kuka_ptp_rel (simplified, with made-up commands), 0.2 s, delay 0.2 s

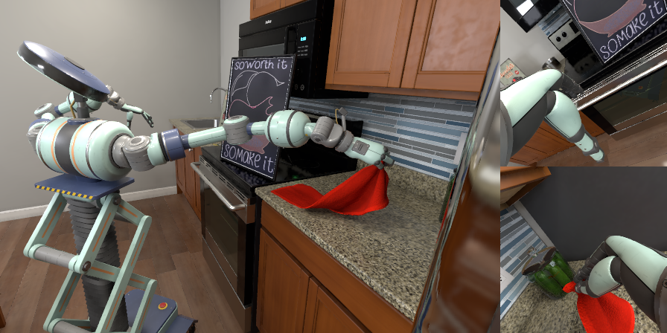R joints 113 53 73 56 -60 -42 25, 193 -1016 1154, 65 -57 -50, -67 -74 -2, 0, tips 15 38 125, 23 49 125, 7 53 126, -10 43 55. L joints 103 54 -70 127 -94 71 -141, 457 109 1116, 13 -11 -99, -76 63 -17, 96, tips 15 12 123, 21 -106 124, 4 -106 125, -13 -107 122. Torso joints 333. Camera -691 -866 1388, 90 29 -32, 32 -95 3

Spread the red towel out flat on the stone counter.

R: PTP_REL {A1 0.77, A2 -0.90, A3 -1.33, A4 -0.52, A5 -0.70, A6 -0.43, A7 1.75}
L: PTP_REL {A1 0.06, A2 -0.08, A3 0.00, A4 0.04, A5 -0.03, A6 0.06, A7 0.11}
